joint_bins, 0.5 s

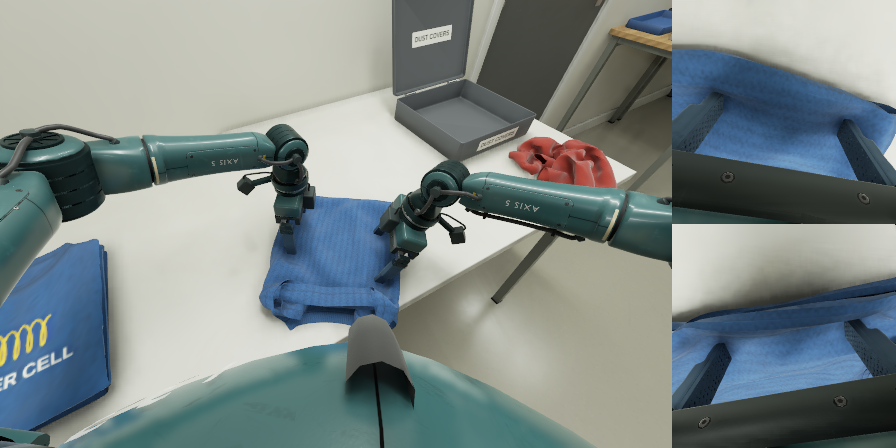R joints 73 30 -95 88 -91 58 -37, 475 -47 823, -1 38 -92, -100 -3 -1, 109. L joints 78 26 -97 76 -98 76 -38, 525 139 822, 0 1 -100, 100 1 0, 110. Torso joints 398. Base. Head 6 49. Camera 106 8 1323, 66 7 -75, 10 -99 0

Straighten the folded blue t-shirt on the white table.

127 129 132 114 144 139 82 254 127 132 128 147 123 129 170 255 128 128 128 128 128 128
